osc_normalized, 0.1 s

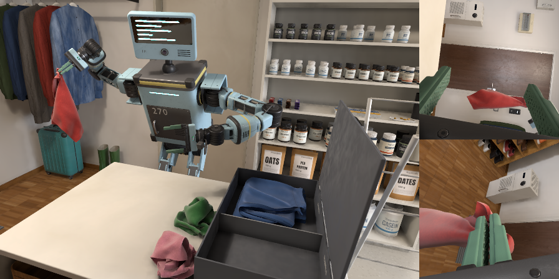R 323 -493 1281, 72 -41 -56, 36 -47 81, 4. L 470 174 1056, 42 -90 -10, -10 -15 98, 90. Base. Camera 1453 667 1467, -90 -28 -35, -31 95 4

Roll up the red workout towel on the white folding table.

[0.033, 0.044, -0.035, 0.062, -0.048, -0.019, 1.00, 0.000, 0.000, 0.000, 0.000, 0.000, 0.000, -0.64, 0.000, 0.000, 0.000]
